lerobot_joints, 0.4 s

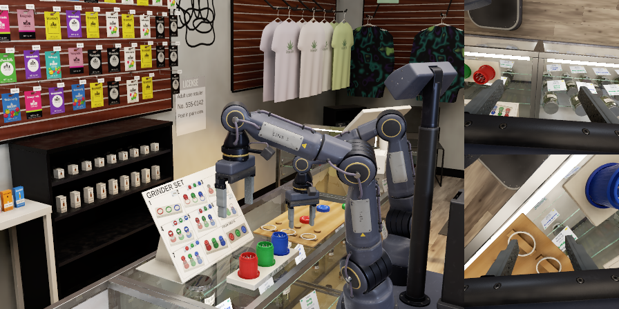R joints -65 28 -48 104 2 63 56, 392 -79 83, 0 0 -100, 61 79 0, 68. L joints -23 0 -46 59 -20 111 -32, 309 472 323, 0 0 -100, 0 100 0, 110. Torso joints 535. Base. Camera -368 1510 748, 54 -81 -23, -83 -55 0
{"right_j1.pos": -65.0, "right_j2.pos": 27.8, "right_j3.pos": -47.9, "right_j4.pos": 104.0, "right_j5.pos": 1.9, "right_j6.pos": 63.4, "right_j7.pos": 56.3, "right_grip.pos": 62, "left_j1.pos": -23.0, "left_j2.pos": 0.2, "left_j3.pos": -46.3, "left_j4.pos": 59.2, "left_j5.pos": -19.7, "left_j6.pos": 111.3, "left_j7.pos": -32.0, "left_grip.pos": 100, "t1.pos": 535.3, "forward.pos": 0.0, "left.pos": 0.0, "turn_left.pos": 0.0}

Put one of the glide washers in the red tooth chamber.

{"right_j1.pos": -53.2, "right_j2.pos": 23.3, "right_j3.pos": -40.0, "right_j4.pos": 111.3, "right_j5.pos": -5.6, "right_j6.pos": 55.8, "right_j7.pos": 19.6, "right_grip.pos": 62, "left_j1.pos": -23.1, "left_j2.pos": 0.1, "left_j3.pos": -46.3, "left_j4.pos": 59.3, "left_j5.pos": -19.8, "left_j6.pos": 111.3, "left_j7.pos": -32.0, "left_grip.pos": 100, "t1.pos": 535.4, "forward.pos": 0.0, "left.pos": 0.0, "turn_left.pos": 0.0}
